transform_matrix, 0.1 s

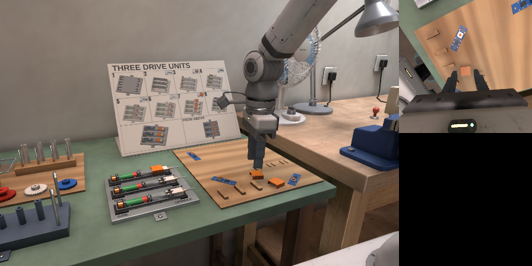R 415 89 896, 0 1 -100, 97 -23 0, 39. Camera -95 420 1172, 89 -32 -33, -34 -94 0
matrix: 0.231 0.973 0.000 0.415 0.973 -0.231 0.012 0.089 0.012 -0.003 -1.000 0.896; gripper: 0.039

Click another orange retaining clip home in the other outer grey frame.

matrix: 0.237 0.972 0.006 0.414 0.972 -0.237 0.001 0.084 0.002 0.005 -1.000 0.897
